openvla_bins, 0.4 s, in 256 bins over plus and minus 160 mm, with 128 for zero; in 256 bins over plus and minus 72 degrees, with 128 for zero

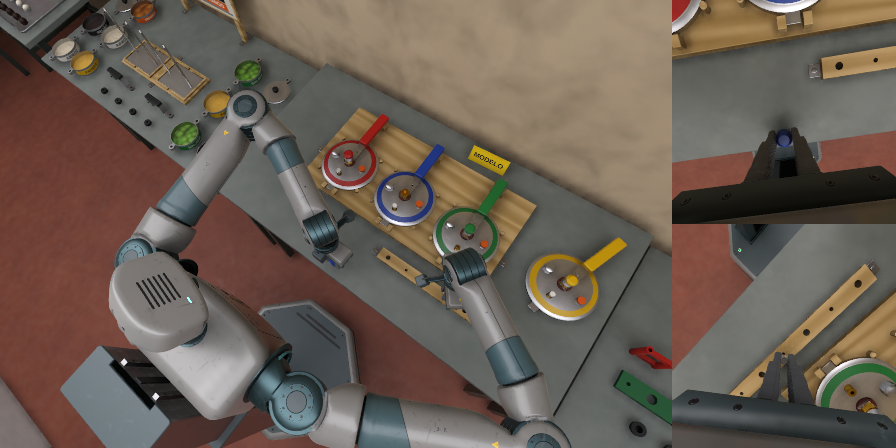R 300 188 1035, 12 37 92, 2 -93 37, 12. L -4 107 1118, 12 37 92, 77 55 -32, 28. Base. Camera 1961, -12 -37 -92

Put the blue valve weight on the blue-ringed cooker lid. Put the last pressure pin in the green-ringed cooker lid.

141 50 97 128 128 128 0 158 79 93 128 128 128 0 128 128 128
